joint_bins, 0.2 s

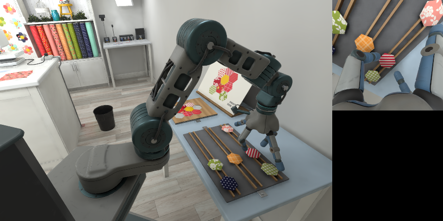R joints 59 -1 24 102 0 54 1, 353 -478 49, 0 0 -100, 52 -85 0, 59, tips 0 -39 157, 124 0 139, 0 39 157, -124 0 139. Torso joints 541. Base. Camera -216 -325 526, 80 29 -52, 31 -95 -4

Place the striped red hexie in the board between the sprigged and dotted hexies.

129 129 129 128 128 127 127 94 128 128 128 128 128 128 128 128 128 128 128 128 128 128 128 128
